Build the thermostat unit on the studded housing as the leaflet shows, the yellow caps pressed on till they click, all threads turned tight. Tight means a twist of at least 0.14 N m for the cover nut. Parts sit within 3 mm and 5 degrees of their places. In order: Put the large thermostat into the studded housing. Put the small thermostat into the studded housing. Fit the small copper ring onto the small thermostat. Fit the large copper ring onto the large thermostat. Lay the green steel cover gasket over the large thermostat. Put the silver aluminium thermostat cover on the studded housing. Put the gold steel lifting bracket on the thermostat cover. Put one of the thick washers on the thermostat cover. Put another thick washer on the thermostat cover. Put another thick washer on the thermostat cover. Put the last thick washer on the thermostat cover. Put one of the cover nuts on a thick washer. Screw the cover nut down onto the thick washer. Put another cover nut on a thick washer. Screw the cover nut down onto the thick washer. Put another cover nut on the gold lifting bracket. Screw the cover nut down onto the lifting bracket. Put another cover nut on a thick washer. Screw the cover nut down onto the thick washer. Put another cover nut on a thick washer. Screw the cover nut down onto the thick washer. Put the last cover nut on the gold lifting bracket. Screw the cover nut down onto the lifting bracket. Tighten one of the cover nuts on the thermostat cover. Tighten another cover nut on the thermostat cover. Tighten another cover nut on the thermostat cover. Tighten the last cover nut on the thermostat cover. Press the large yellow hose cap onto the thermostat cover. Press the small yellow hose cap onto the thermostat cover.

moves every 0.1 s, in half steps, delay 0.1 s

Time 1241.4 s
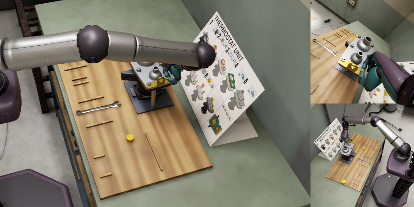C549 R525780522486599496459498591001t517535606i518559608m506543566r490541559l479541553e467703478

R499500499497534503500t503517490i503484490m500501498l500500499
R499500499497534503500
R499500499497534503500t504518489i503483489r500501499
R499500499499534504500
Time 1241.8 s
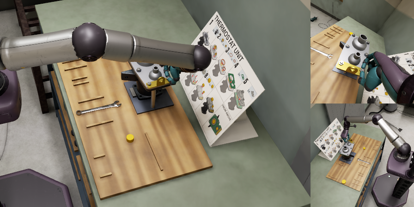C549 R525780522484599498477498597002t516535606i519559608m506545564r490542558l478541552e465698475

R500500497499534504500t505519488i503481488r500501499l500500499
R501500499499536504500t506520487i504481487m500500499
R501500499499530501500
hold
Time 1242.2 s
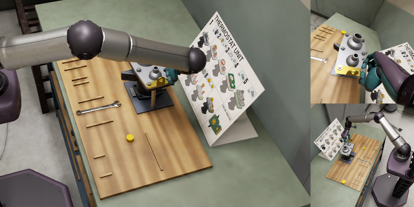C549 R525779522481598501498499600002t514535606i519559608m506545563r490543557l478541552e463692471

hold
R501500499500504500500t507521487i503480486r499501499l500501499
hold
hold
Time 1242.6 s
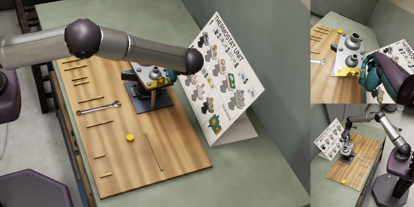C549 R525779522481598501501499600002t514535606i519559608m506545563r490543557l478542551e462691470

hold
hold
R499500499
hold
